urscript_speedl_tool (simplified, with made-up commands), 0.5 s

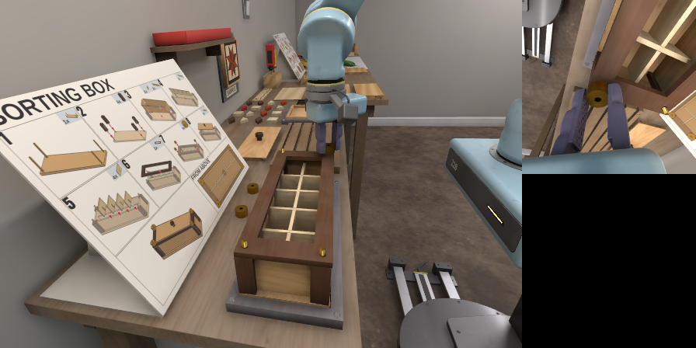R 104 209 507, 0 100 0, -92 0 -39, 22. Base. Camera 297, -3 46 89, 100 7 0

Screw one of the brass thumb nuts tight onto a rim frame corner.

speedl(in_tool([-0.019, -0.012, 0.002, -0.02, 0.00, 2.22]), a=5)
rq_move(254)
set_base([0.000, 0.000, 0.000])
